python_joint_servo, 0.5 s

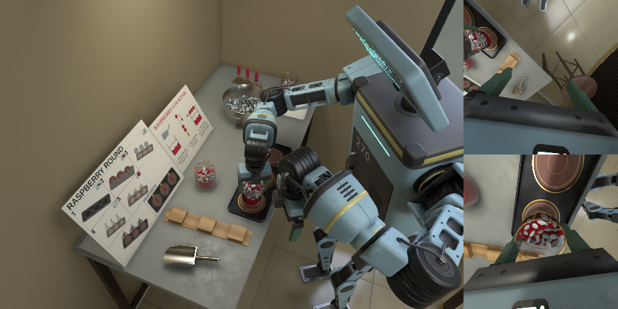R joints 76 27 -71 100 -112 100 162, 446 -107 951, 0 0 -100, -100 8 0, 80. L joints 124 39 -92 102 109 -97 63, 439 177 1188, 0 0 -100, 1 100 0, 110. Torso joints 500. Base. Camera 688 632 1970, -14 -66 -74, -98 20 1
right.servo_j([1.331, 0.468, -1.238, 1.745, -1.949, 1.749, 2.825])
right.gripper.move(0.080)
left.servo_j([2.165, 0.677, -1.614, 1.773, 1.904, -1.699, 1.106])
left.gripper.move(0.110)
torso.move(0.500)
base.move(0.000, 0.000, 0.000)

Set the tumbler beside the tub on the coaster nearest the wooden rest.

right.servo_j([1.305, 0.466, -1.254, 1.727, -1.977, 1.717, 2.812])
right.gripper.move(0.070)
left.servo_j([2.165, 0.677, -1.614, 1.772, 1.903, -1.699, 1.105])
